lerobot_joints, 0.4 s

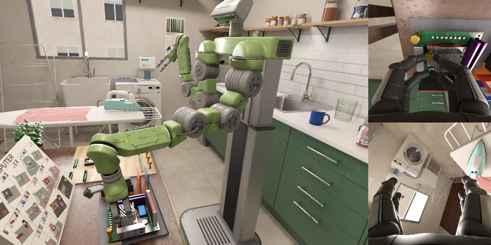R joints 72 -7 95 78 117 152 -3, 223 -631 1237, 24 -75 -62, 74 56 -39, 126, tips 18 -74 147, 18 74 147, -18 74 147, -18 -74 147. L joints 19 35 47 10 43 -126 119, 581 377 840, -17 -3 -98, 6 -100 2, 12, tips 19 14 147, 18 -15 147, -18 -7 143, -18 6 143. Torso joints 657. Base. Camera 578 986 1381, -28 -90 -34, -96 29 4
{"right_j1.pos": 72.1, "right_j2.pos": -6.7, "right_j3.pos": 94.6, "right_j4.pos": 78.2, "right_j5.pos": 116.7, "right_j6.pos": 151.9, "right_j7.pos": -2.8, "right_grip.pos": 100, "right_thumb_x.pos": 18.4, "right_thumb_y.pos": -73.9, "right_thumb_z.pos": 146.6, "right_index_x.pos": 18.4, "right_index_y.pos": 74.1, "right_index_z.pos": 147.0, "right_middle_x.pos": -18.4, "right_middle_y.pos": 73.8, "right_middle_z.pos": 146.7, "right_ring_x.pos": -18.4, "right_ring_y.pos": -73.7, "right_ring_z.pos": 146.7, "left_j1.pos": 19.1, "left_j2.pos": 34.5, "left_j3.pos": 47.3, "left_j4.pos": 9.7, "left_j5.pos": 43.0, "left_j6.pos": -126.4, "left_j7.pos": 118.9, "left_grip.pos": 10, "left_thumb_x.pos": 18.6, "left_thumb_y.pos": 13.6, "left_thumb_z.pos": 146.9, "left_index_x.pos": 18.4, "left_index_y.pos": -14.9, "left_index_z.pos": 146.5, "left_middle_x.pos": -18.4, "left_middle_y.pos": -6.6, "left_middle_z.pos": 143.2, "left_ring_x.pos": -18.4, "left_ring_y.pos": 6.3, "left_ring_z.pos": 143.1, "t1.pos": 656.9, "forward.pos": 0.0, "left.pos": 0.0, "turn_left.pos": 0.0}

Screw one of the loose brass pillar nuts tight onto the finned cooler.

{"right_j1.pos": 72.2, "right_j2.pos": -6.7, "right_j3.pos": 94.7, "right_j4.pos": 78.3, "right_j5.pos": 116.7, "right_j6.pos": 151.9, "right_j7.pos": -2.8, "right_grip.pos": 100, "right_thumb_x.pos": 18.4, "right_thumb_y.pos": -73.8, "right_thumb_z.pos": 146.7, "right_index_x.pos": 18.4, "right_index_y.pos": 74.0, "right_index_z.pos": 147.0, "right_middle_x.pos": -18.4, "right_middle_y.pos": 73.6, "right_middle_z.pos": 146.7, "right_ring_x.pos": -18.4, "right_ring_y.pos": -73.6, "right_ring_z.pos": 146.7, "left_j1.pos": 17.1, "left_j2.pos": 28.1, "left_j3.pos": 45.6, "left_j4.pos": 24.3, "left_j5.pos": 36.9, "left_j6.pos": -128.0, "left_j7.pos": 67.2, "left_grip.pos": 0, "left_thumb_x.pos": 18.6, "left_thumb_y.pos": 2.6, "left_thumb_z.pos": 142.7, "left_index_x.pos": 18.4, "left_index_y.pos": -0.1, "left_index_z.pos": 140.7, "left_middle_x.pos": -18.4, "left_middle_y.pos": -2.2, "left_middle_z.pos": 141.3, "left_ring_x.pos": -18.4, "left_ring_y.pos": 1.9, "left_ring_z.pos": 141.2, "t1.pos": 656.9, "forward.pos": 0.2, "left.pos": 0.1, "turn_left.pos": 0.0}
